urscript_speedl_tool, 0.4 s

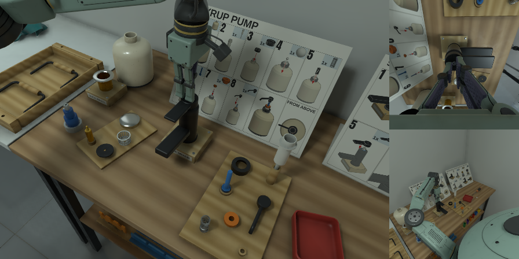R 5 405 500, -1 100 0, -50 0 -86, 8. Camera 589, 4 73 68, 100 -5 0

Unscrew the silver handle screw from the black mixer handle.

speedl(in_tool([0.001, 0.000, -0.001, -0.01, 0.00, 0.13]), a=5)
rq_move(206)
